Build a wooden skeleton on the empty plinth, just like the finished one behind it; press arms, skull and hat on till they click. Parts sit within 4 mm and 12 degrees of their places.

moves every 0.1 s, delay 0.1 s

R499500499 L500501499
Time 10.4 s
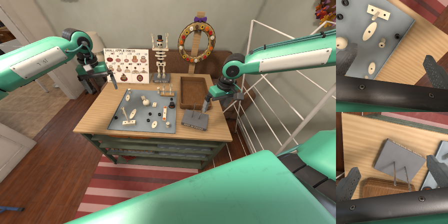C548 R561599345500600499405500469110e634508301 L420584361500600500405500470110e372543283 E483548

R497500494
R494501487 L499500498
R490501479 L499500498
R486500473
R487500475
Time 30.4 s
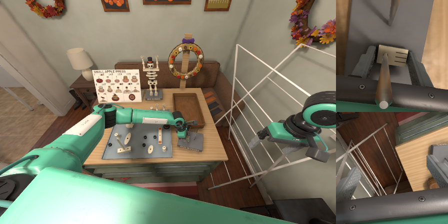C547 R597599295500600499402500518110e651505231 L535672346538592491476500403054e427596332 E511547

L494488500
L488476502500499500500
L481469506500496500500
L476469508499493500500e474478503
L471477512499488499500
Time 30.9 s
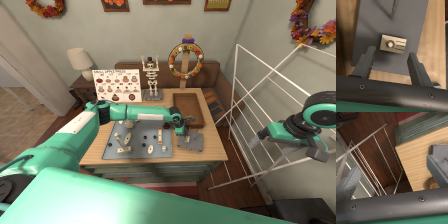C547 R597599295500600499402500518110e651505231 L529661348538592492480500402054e422592333 E511547

L470489514500484499500
L470497515500482499500
L472501515500482499500
L472503515500481499500
L472503515500481499500
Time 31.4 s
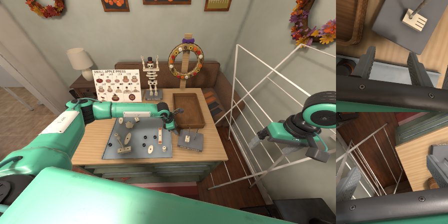C547 R597599295500600499402500518110e651505231 L514657355540591504510500401054e406587330 E511547

L472503514500482499500
L472503514500482499500
L471503514501482500500
L471502515501481500500
L472503514500481499500e484496492
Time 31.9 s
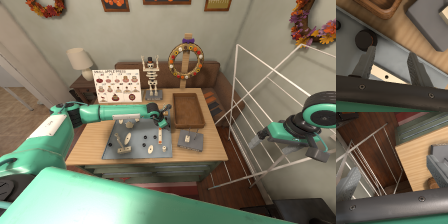C547 R597599295500600499402500518110e652505231 L498658364537591518544500410054e394588324 E511547

L471503514500482499500
L471503515501482499500
L472503514501482500490
L471502514501481500500
L471502514501481500500
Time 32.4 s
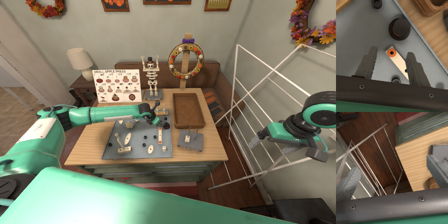C547 R597599295500600499402500518110e652505231 L483659372530590531572500431044e386588319 E511547

L472503513501482499500
L472503513501482499500
L470503514500481500500e492497495
L471502514500482500500e493496496
L470503514501482500500e494498496
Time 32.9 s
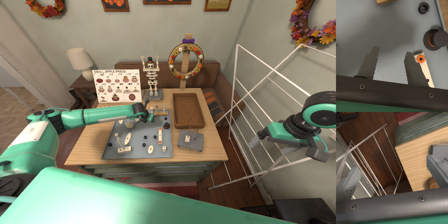C547 R597599295500600499402500518110e652505231 L469660379519590539590499457044e381588314 E511547

L471503513501481500500
L471503512501481500500
L471504512501481500500
L472504512501482500500
L474505511501482500500
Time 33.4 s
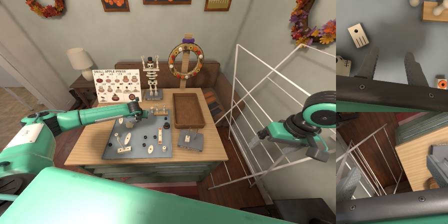C547 R597599295500600499402500518110e652505231 L452661387503589545600499494044e378588311 E511547

L474506511501481501500
L476507510501482501500
L478509509501482500500e504501503
L480511507501483500500
L487511504501486500500
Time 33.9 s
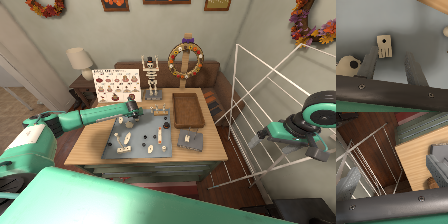C547 R597599295500600499402500518110e652505231 L439664392489589545597500525044e378590311 E511547

L494509501500491500500
L498505500500496501500
hold
hold
hold
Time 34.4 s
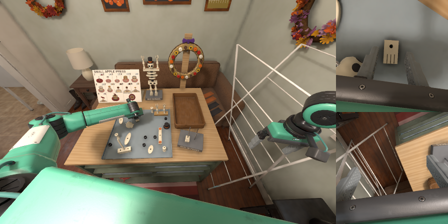C547 R597599295500600499402500518110e652505231 L436668393481588543592500539044e380593311 E511547

L497507505500496500500
L494515510501493499500
L495518510501494499500
L496517507500495500500
L498515503
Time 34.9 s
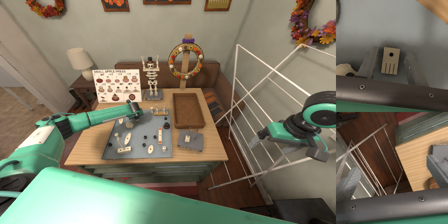C547 R597599295500600499402500518110e652505231 L434674397479588542588499547044e383595312 E511547

L499512500
L499507499
hold
hold
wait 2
L500500500500500500472
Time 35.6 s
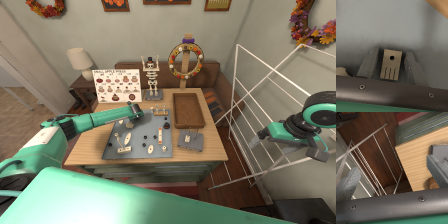C547 R597599295500600499402500518110e652505231 L433678398478588541588500548044e386598313 E511547

hold
L500501499
L500501499
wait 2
L500498499
L500488499
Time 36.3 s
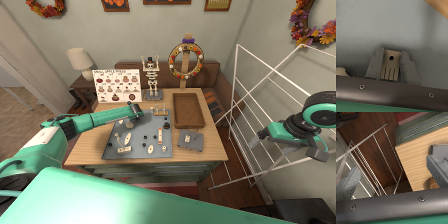C547 R597599295500600499402500518110e652505231 L433678398478588541588500548027e386598313 E511547

L499474500
L500461499500503500500
L504453497500506500500e486476501
L516456491500508500500e491479503
L530464484500509500500e498486505
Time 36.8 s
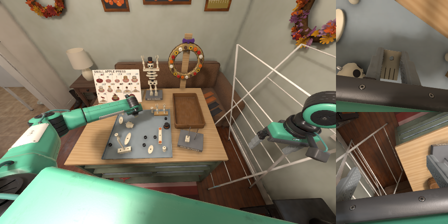C547 R597599295500600499402500518110e652505231 L435660397480588543590500543027e381591313 E511547

L540474480500509500500
L544481478500508500500
L546486476500508500500
L547488475500508500500
L546489475500507500500e521501515
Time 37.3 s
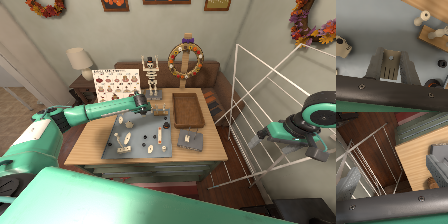C547 R597599295500600499402500518110e652505231 L455648387487588545596500529027e384588316 E511547

L547489475500507500500
L547490475500508500500
L547490475500508500500
L547490475500508500500
L546490475500507500500e532501515
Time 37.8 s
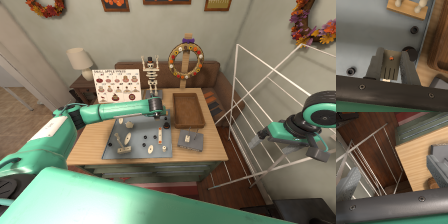C547 R597599295500600499402500518110e651505231 L483641373494588547599500513027e396591324 E511547

L546490475500507500500e535499515
L546490475499508500500e536500514
L546490475499508499500e538501512
L547489474500508499500e541500511
L546489475500507500500e542498510
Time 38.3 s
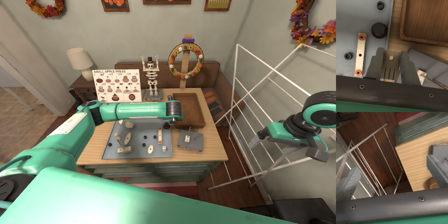C547 R597599295500600499402500518110e651505231 L509635360501588547600500499027e415592331 E511547

L546490475500507500500
L546491475500508500500
L545493474500508500500
L542496476501508499500
L537500479501507499500
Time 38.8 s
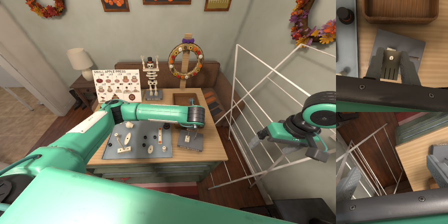C547 R597600295500600499402500518110e651505231 L532631348506588546599500486027e438592335 E511547

L527506484500506500500
L516511490500505500500
L506508496
L501503499500501499500
hold
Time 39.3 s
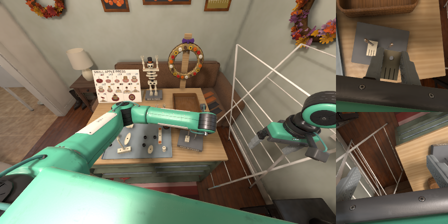C547 R597600295500600499402500518110e651505232 L546633342511588546597500477027e450594334 E511547

hold
L500501509
L502503517
L502504514
L500504507500500500500
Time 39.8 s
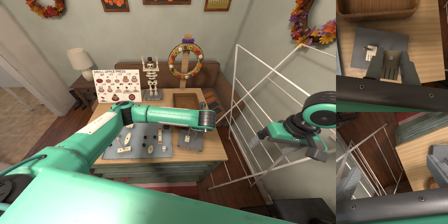C547 R597600295500600499402500518110e651505232 L547634347511588546597500476027e450594334 E511547

L499506502
L499508499
L499509499
L499509499
hold
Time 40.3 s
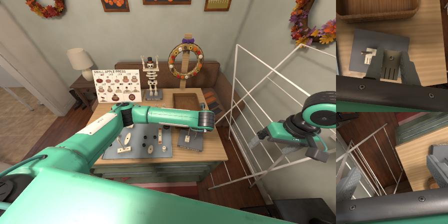C547 R597600295500600499402500518110e651505232 L547638348511588546597500476027e450595334 E511547

L499503499
hold
hold
L498513499
L498527499
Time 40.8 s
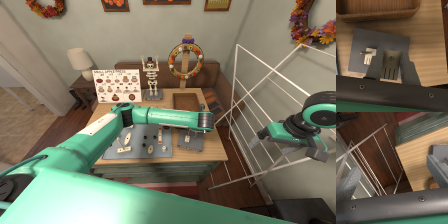C547 R597600295500600499402500518110e651505232 L547639348511588546597500476027e450595334 E511547

L499536500
L499538500
L499540499
L499540499
L499536499e502510494
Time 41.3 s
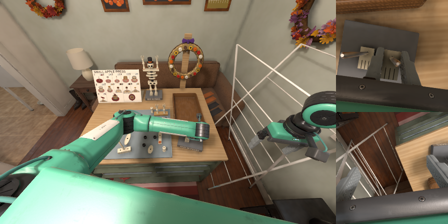C547 R597600295500600499402500518110e651505231 L547660348511588545597500476027e449604329 E511547

L499531499
L499520500
L499511500
L499505499
hold
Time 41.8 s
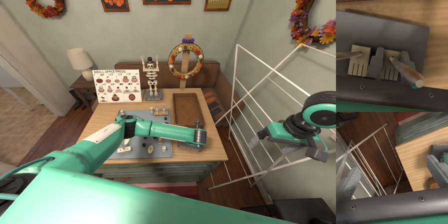C547 R597600295500600499402500518110e651505232 L547671348511588546597500476027e450609326 E511547

hold
L499500500500500500510
L499500500501500500508
hold
hold
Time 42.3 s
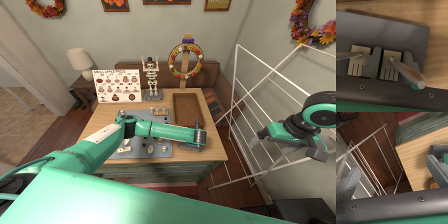C547 R597600295500600499402500518110e651505232 L547671348511588546597500476035e450609326 E511547

hold
hold
L497490493
L496478487
L495468484
L495463484
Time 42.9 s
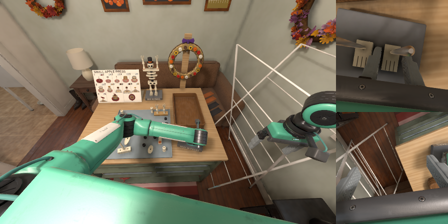C547 R597600295500600499402500518110e651505231 L546667345511588546597500476035e449607327 E511547

L496457487499500500500
L497452492
L495451497e502475513
L491452502500499500500
L478462510
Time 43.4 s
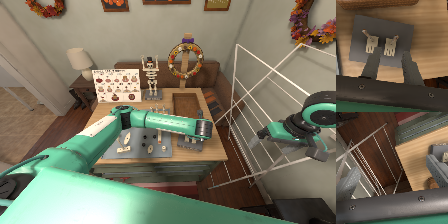C547 R597599295500600499402500518110e651505232 L544642340511588546597500476035e448599332 E511547

L464476516500499500500
L455491521
L452501522
L452508522500499500500
L454510521
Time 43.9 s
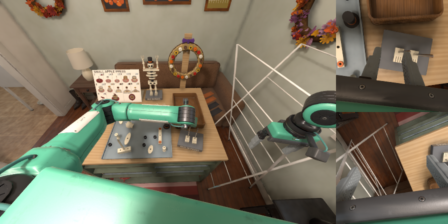C547 R597599295500600499402500518110e651505231 L523631350511588546597500477035e429592334 E511547

L453512522
L453512522
L452513522500499500500e456490487
L452513522
L453512522
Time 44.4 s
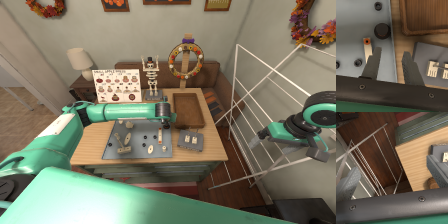C547 R597599295500600499402500518110e651505231 L500637360510588546598500479035e403590328 E511547

L453512521
L454511521500499500500
L453512521500499500504
L453512521e471487483
L454512522500499500500
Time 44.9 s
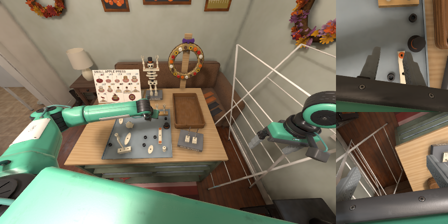C547 R597599295500600499402500518110e652505231 L473644373510588546598500480039e383586317 E511547

L453512522
L454512521
L453511521
L454511521
L453512521500499500500e487491489
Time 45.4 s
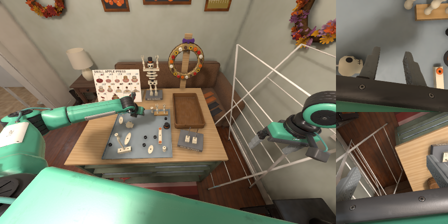C547 R597599295500600499402500518110e652505231 L450649384509588546598500480039e371582308 E511547

L454512521e489491491
L454511521e491494492
L454512521e493496493
L454511521501499500500e496497496
L454511521e497498497
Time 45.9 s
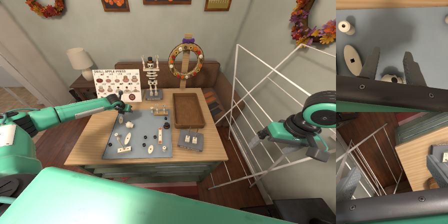C547 R597599295500600499402500518110e652505231 L422656397509588546598500481039e365579302 E511547

L454511520e499499499
L457511519500499500500
L467508515
L479506510
L490502504
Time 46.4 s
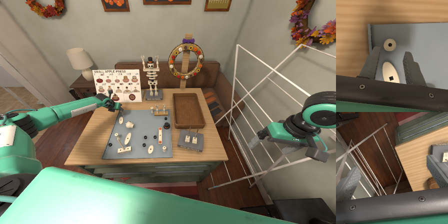C547 R597599295500600499402500518110e652505231 L401662407509588546598499482039e365579301 E511547

L497500500
hold
hold
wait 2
L501500499
L502500499
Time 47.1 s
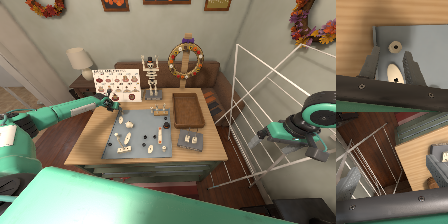C547 R597599295500600499402500518110e652505231 L399662407509588546598500482039e366580302 E511547

hold
hold
hold
L504509502
L508517505
L508520508
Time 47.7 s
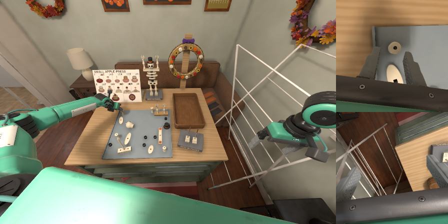C547 R597599295500600499402500518110e652505232 L400663408509588546598500482039e366581303 E511547

L504519510
L502516506
L501513501
L499507499
hold
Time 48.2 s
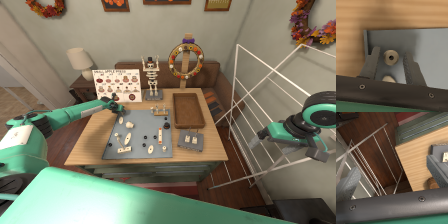C547 R597600295500600499402500518110e652505231 L402673412509588546598499482039e372586306 E511547

hold
hold
L501501499500500501472
hold
hold
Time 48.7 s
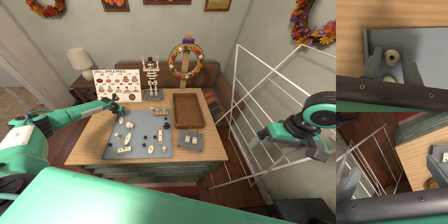C547 R597599295500600499402500518110e652505231 L402673412508588546598500482023e372586307 E511547

hold
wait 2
L501493499
L503481498
L515475492500501500500
L532479482500502500500
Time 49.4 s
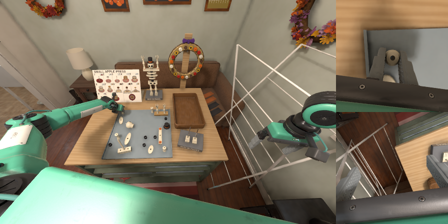C547 R597599295500600499402500518110e652505231 L403670411508588546598500482021e371585306 E511547

L544484476500503500500
L547486474500503500500e497493500
L548487475500503499500e500494503
L548487475500503499500
L548487475500503500500
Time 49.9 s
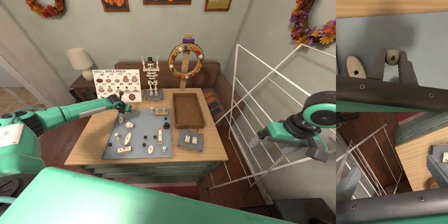C547 R597599295500600499402500518110e652505231 L425660400510588546598500478021e368581305 E511547

L548487474500503500500
L547487475500503500500
L547487474499503500500e512501512
L548487474e515500515
L548487475500502500500
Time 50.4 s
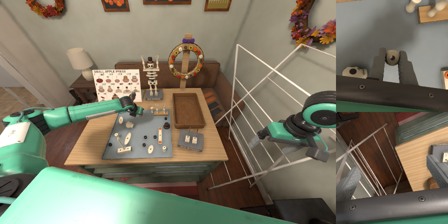C547 R597599295500600499402500518110e652505231 L451652387513588545596500473021e372582309 E511547

L548486475500503500500
L548486474500504500500
L546487475500503500500
L548487474500503499500e528503520
L548486474500503500500e531500522
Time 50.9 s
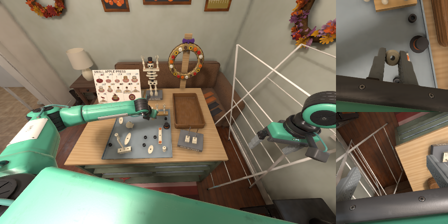C547 R597600295500600499402500518110e652505231 L476645374515588545595501468021e383586317 E511547

L547486474500503500500
L546487474500503500500
L547487474500503500500
L547487475500503500500
L547486474500503500500e545498518
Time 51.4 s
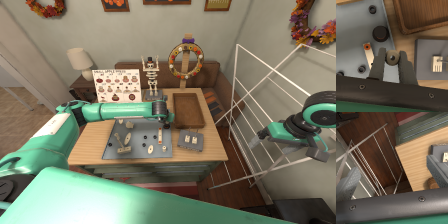C547 R597599295500600499402500518110e651505231 L502637361517588544593500463021e402588328 E511547

L546486474500503500500
L545487475
L539489478500502499500
L528492483500502499500
L515496491
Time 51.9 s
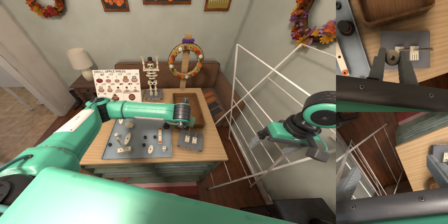C547 R597599295500600499402500518110e651505231 L527630348519588543591500459021e426589335 E511547

L505498496
hold
hold
hold
hold
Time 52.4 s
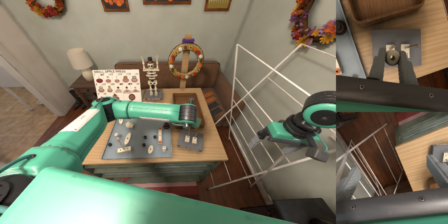C547 R597599295500600499402500518110e651505231 L532628346520588543591500458021e430589336 E511547

hold
L498501500
L497501500
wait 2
L499501499
L500501500
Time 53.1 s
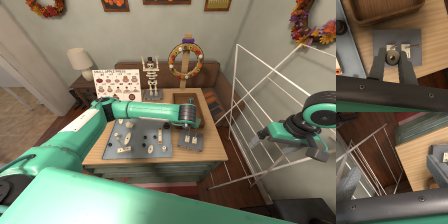C547 R597599295500600499402500518110e651505231 L531628346520588542591500458021e430589336 E511547

L506502505
L511503510
L509504509
L505505504
L501506501
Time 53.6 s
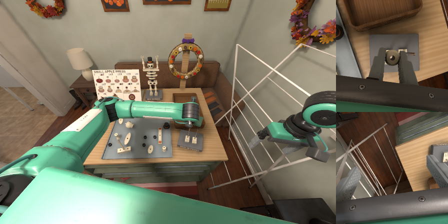C547 R597599295500600499402500518110e651505231 L535629350520588542591500458021e433589336 E511547

L499507500
L498509499
L498510499
hold
hold
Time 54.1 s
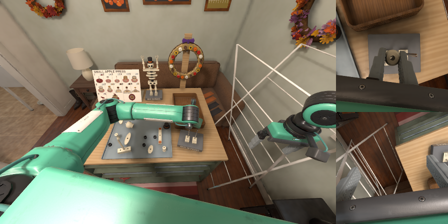C547 R597599295500600499402500518110e651505231 L535634350520588542591500458021e433591335 E511547

hold
L499501499
L499504500
L499517500
L499532499
L499543499501500500500e500514494
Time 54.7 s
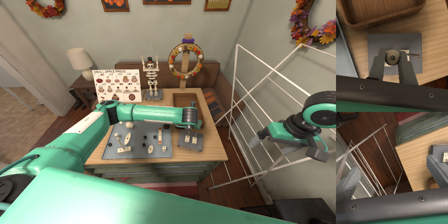C547 R597599295500600499402500518110e651505231 L535639350520588542591500458021e433593335 E511547

L499546499
L499544499
L498539499500501500500
L498526499
L499512499
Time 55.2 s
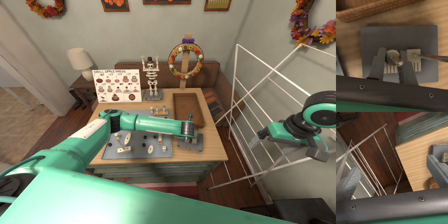C547 R597599295500600499402500518110e651505231 L535661350520588543590500457021e433603330 E511547

L499505499
hold
hold
L499501500500500500510
hold
